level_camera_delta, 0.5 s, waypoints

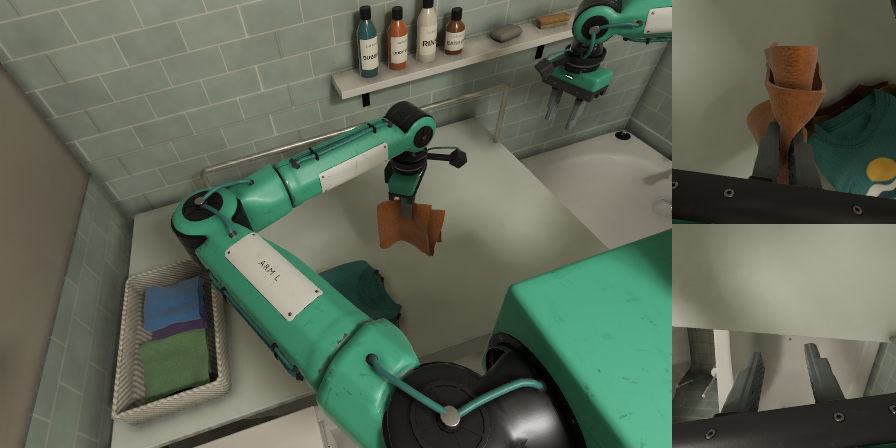R 426 535 733, 0 100 1, -52 -1 85, 39. L 78 614 577, 0 100 -1, -40 -1 -92, 9. Base. Camera 820, -10 74 67, 99 13 0

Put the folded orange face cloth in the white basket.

R500500500 L326483420492458502496 B500500500
